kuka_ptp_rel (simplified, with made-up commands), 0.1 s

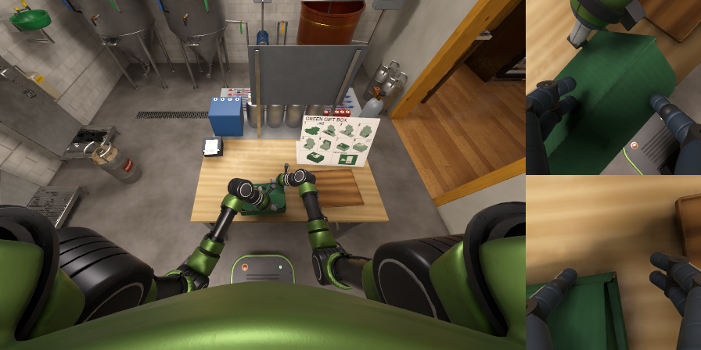R joints -6 1 88 42 -66 78, 555 -114 74, 41 0 -91, -2 -100 -1, 80, tips 0 -50 146, 12 48 146, -12 48 146. L joints -26 -8 112 40 -91 59, 421 -34 166, 44 -30 -85, -74 -65 -16, 81, tips 0 50 146, 12 -48 146, -12 -48 146. Torso joints 758. Base. Camera 99 -1 947, 50 0 -87, -1 -100 0

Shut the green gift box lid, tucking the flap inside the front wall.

R: GRIP(80.9)
L: GRIP(80.4)
